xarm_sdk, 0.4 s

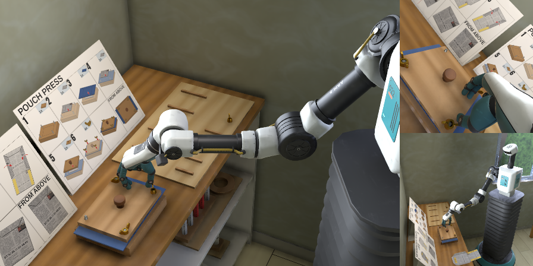R 619 -268 867, 0 0 -100, 99 -14 0, 37, tips 13 21 124, 24 73 125, 6 74 125, -10 40 66, -21 39 60. Base. Camera 510 906 2001, -4 -77 -63, -100 7 -1
arm.set_servo_cartesian([618.7, -267.5, 866.8, -179.8, -0.2, 82.0])
arm.set_gripper_position(332)
arm.move_thumb(12.9, 20.8, 124.0)
arm.move_index(23.7, 73.1, 125.1)
arm.move_middle(6.1, 73.5, 125.5)
arm.move_ring(-9.8, 40.0, 66.0)
arm.move_little(-21.4, 38.6, 59.6)
base.move(0.0, 0.0, 0.0)

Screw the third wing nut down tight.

arm.set_servo_cartesian([616.6, -269.3, 867.0, -179.9, -0.3, 82.0])
arm.set_gripper_position(368)
arm.move_thumb(14.9, 16.6, 125.1)
arm.move_index(23.9, 73.7, 125.6)
arm.move_middle(6.1, 73.4, 125.5)
arm.move_ring(-9.9, 40.5, 65.5)
arm.move_little(-21.0, 39.1, 59.3)
base.move(-0.1, 0.0, 0.0)
